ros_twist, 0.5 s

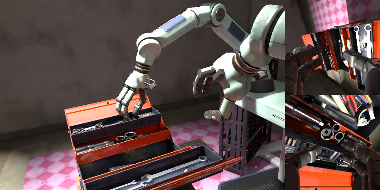R 802 -39 248, 35 -6 -93, 79 56 26, 49, tips 0 -37 176, 15 35 178, -15 35 178. L 648 308 378, 10 -71 -70, 10 71 -70, 48, tips 0 36 177, 15 -35 178, -15 -35 178. Camera 970 856 618, -24 -92 -31, -96 27 -8

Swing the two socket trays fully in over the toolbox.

right_twist: {linear: {x: 0.023, y: -0.018, z: -0.017}, angular: {x: -0.30, y: 0.05, z: 0.80}}
right_gripper: {position: 0.018}
right_thumb: {thumb_x: 0.000, thumb_y: 0.030, thumb_z: 0.000}
right_index: {index_x: 0.000, index_y: -0.024, index_z: 0.000}
right_middle: {middle_x: 0.000, middle_y: -0.025, middle_z: 0.000}
left_twist: {linear: {x: 0.000, y: 0.000, z: 0.000}, angular: {x: 0.00, y: 0.00, z: 0.00}}
left_gripper: {position: 0.048}
left_thumb: {thumb_x: 0.000, thumb_y: 0.000, thumb_z: 0.000}
left_index: {index_x: 0.000, index_y: 0.000, index_z: 0.000}
left_middle: {middle_x: 0.000, middle_y: 0.000, middle_z: 0.000}
